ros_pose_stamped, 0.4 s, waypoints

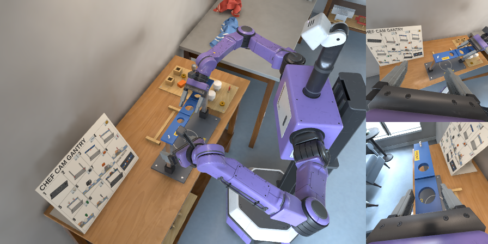R 529 -22 235, 29 71 -64, 93 -38 0, 67. L 550 315 407, 51 -57 -64, -75 -67 0, 94. Camera 488 899 1269, 5 -63 -78, -100 -9 1
right_pose: {position: {x: 0.5287, y: -0.0224, z: 0.2350}, orientation: {x: -0.753, y: -0.506, z: -0.351, w: 0.234}}
right_gripper: {position: 0.0675}
left_pose: {position: {x: 0.5498, y: 0.3147, z: 0.4070}, orientation: {x: 0.828, y: -0.370, z: 0.385, w: 0.172}}
left_gripper: {position: 0.0940}

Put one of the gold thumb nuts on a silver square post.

right_pose: {position: {x: 0.5356, y: -0.0438, z: 0.2941}, orientation: {x: -0.753, y: -0.508, z: -0.349, w: 0.230}}
left_pose: {position: {x: 0.5496, y: 0.3148, z: 0.4069}, orientation: {x: 0.828, y: -0.369, z: 0.385, w: 0.172}}
